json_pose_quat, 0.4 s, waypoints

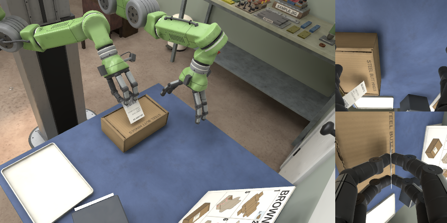R 513 -11 142, 69 0 -72, 72 -1 69, 0, tips 18 -5 145, 18 6 146, -18 6 146, -18 -6 145. L 635 131 124, 0 -21 -98, 100 -1 0, 126, tips 19 82 141, 18 -83 142, -18 -83 141, -18 83 142. Base. Camera 954 -403 700, -41 58 -71, 71 69 16
{"right": {"position": [0.513, -0.011, 0.142], "rotation": [0.265, 0.658, 0.653, 0.265], "gripper": 0.000, "thumb": [0.018, -0.005, 0.145], "index": [0.018, 0.006, 0.146], "middle": [-0.018, 0.006, 0.146], "ring": [-0.018, -0.006, 0.145]}, "left": {"position": [0.635, 0.131, 0.124], "rotation": [0.072, 0.706, 0.700, -0.075], "gripper": 0.126, "thumb": [0.019, 0.082, 0.141], "index": [0.018, -0.083, 0.142], "middle": [-0.018, -0.083, 0.141], "ring": [-0.018, 0.083, 0.142]}, "base": [0.000, 0.000, 0.000]}

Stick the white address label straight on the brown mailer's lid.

{"right": {"position": [0.518, -0.009, 0.122], "rotation": [0.263, 0.655, 0.656, 0.267], "thumb": [0.018, 0.004, 0.141], "index": [0.018, -0.009, 0.138], "middle": [-0.018, -0.010, 0.137], "ring": [-0.018, 0.007, 0.139]}, "left": {"position": [0.640, 0.070, 0.115], "rotation": [0.020, 0.708, 0.703, -0.060], "middle": [-0.018, -0.083, 0.142]}}
